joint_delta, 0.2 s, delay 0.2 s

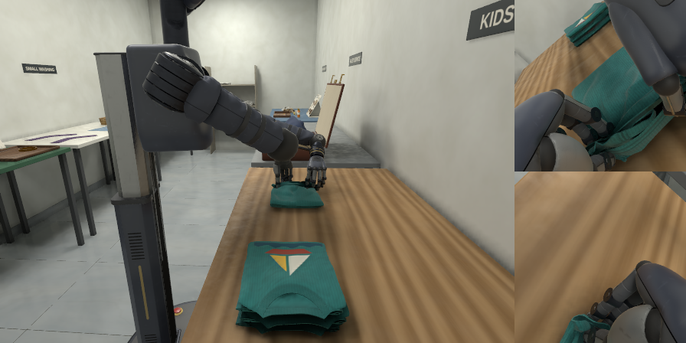R joints 57 -16 -90 65 54 -63 9, 385 243 18, -7 -25 -97, 26 93 -26, 1, tips 15 34 125, 22 51 126, 2 49 127, -13 47 122, -28 49 109. L joints 53 37 -69 56 121 -80 -103, 514 202 20, -11 -24 -96, 27 93 -26, 2, tips 16 -39 124, 30 -55 125, 6 -57 126, -13 -50 122, -28 -51 109. Torso joints 742. Base. Camera 181 -907 443, 9 95 -29, 99 -10 -2

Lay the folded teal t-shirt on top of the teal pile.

R519513502534509490517499t505541479i497478489m503487493r500500500l500500500 L510519500544494506534499t504465481i490518491m500513494r500500500l500501500 B500500500
